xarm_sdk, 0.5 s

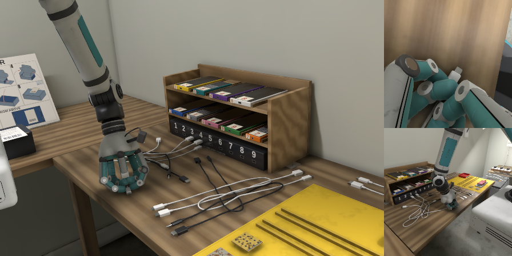R 413 40 -1, -5 -45 -89, -85 49 -20, 10, tips 0 -13 133, -21 7 90, 7 11 132, 13 0 116, 10 -11 114. Base. Camera 159 -779 459, 45 82 -34, 86 -50 -7
arm.set_servo_cartesian([412.6, 39.7, -1.5, -167.5, -24.0, -124.9])
arm.set_gripper_position(55)
arm.move_thumb(0.0, -13.2, 132.5)
arm.move_index(-21.0, 6.8, 90.0)
arm.move_middle(7.2, 11.3, 132.1)
arm.move_ring(12.9, 0.0, 115.6)
arm.move_little(10.2, -11.2, 114.4)
base.move(0.0, 0.0, 0.0)

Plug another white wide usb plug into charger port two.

arm.set_servo_cartesian([412.4, 39.8, -2.1, -167.5, -24.0, -124.9])
arm.set_gripper_position(0)
arm.move_thumb(0.0, -6.0, 127.5)
arm.move_index(-20.0, 6.7, 92.8)
arm.move_middle(3.2, 4.6, 127.1)
arm.move_ring(12.3, -5.6, 110.1)
arm.move_little(12.6, -5.9, 109.4)
base.move(0.2, 0.1, 0.0)
